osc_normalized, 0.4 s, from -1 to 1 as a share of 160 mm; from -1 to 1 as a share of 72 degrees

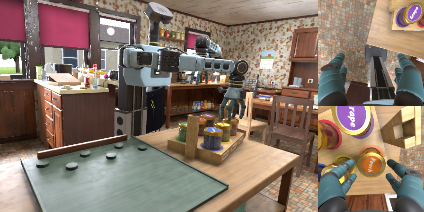R 574 -67 128, 0 0 -100, 31 95 0, 70, tips 19 -43 131, 19 43 131, -19 44 131, -19 -43 131. L 320 103 258, 0 0 -100, 0 -100 0, 112, tips 19 66 131, 19 -66 131, -19 -66 131, -19 66 131. Base. Camera 835 -1031 340, -56 81 -19, 81 58 5

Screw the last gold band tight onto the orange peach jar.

[0.002, -0.004, 0.018, 0.001, 0.001, 0.590, -0.36, -0.003, 0.011, 0.000, 0.000, -0.011, 0.000, 0.000, -0.006, 0.000, 0.000, 0.007, 0.000, -0.002, 0.000, 0.001, 0.000, 0.000, 0.000, -1.00, 0.000, 0.000, 0.000, 0.000, 0.000, 0.000, 0.000, 0.000, 0.000, 0.000, 0.000, 0.000, 0.000, 0.000, 0.000]
